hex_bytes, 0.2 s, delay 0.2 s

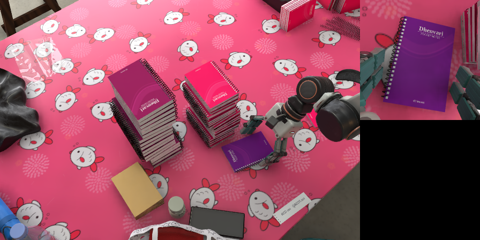R 178 910 472, -52 83 -21, -37 0 93, 107. Camera 929, -5 84 54, 100 6 0

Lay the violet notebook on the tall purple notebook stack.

8148007E2800800800312
